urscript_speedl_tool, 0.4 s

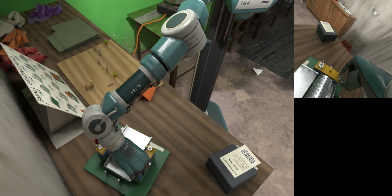R -41 631 248, -1 100 1, 84 1 -54, 3, tips 9 33 124, 17 57 125, 7 44 72, -9 40 64, -21 40 58. Base. Camera 1556, -1 77 64, 100 2 0

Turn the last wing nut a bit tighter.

speedl(in_tool([0.001, 0.000, 0.000, -0.01, 0.01, 0.19]), a=5)
rq_move(248)
set_thumb([0.000, 0.000, 0.000])
set_index([0.000, 0.000, 0.000])
set_middle([0.000, 0.000, 0.003])
set_ring([0.000, 0.000, 0.000])
set_little([0.000, 0.000, 0.000])
set_base([0.000, 0.000, 0.000])
